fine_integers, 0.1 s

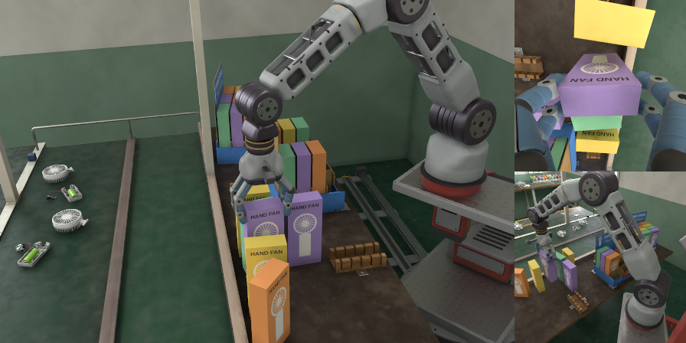R 866 -183 222, 0 0 -100, 86 -51 0, 81, tips 18 -49 147, 18 48 147, -18 48 147, -18 -48 147. Base. Camera 1546 492 834, -62 -63 -47, -70 72 -4
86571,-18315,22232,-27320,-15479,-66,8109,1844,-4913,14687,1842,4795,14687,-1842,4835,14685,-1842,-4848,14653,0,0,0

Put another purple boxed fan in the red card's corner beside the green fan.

86570,-18315,27932,-27315,-15475,-56,6656,1845,-3690,14653,1842,2707,14556,-1842,2864,14562,-1842,-2481,14443,-6,-5,1
